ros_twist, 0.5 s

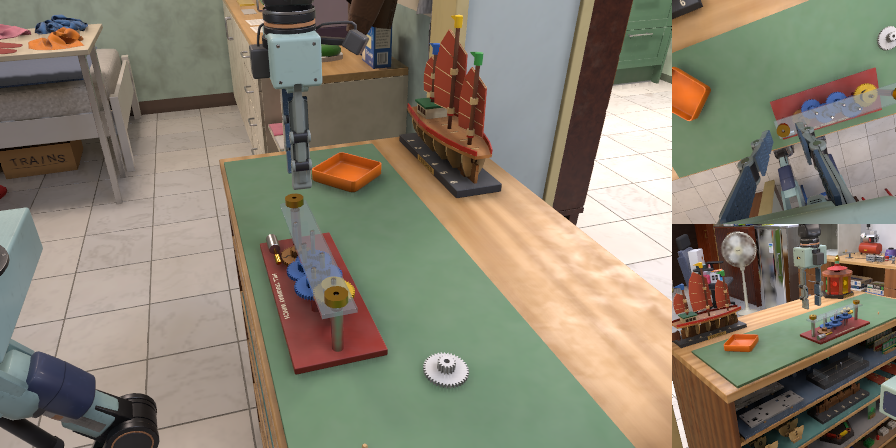R 500 2 149, 0 0 -100, -5 -100 0, 42. Base. Camera 378 -682 465, 21 83 -51, 97 -26 -2

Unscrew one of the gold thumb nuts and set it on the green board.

twist: {linear: {x: -0.010, y: 0.005, z: -0.052}, angular: {x: 0.00, y: 0.00, z: 0.10}}
gripper: {position: 0.042}
cmd_vel: {linear: {x: 0.000, y: 0.000}, angular: {z: 0.000}}
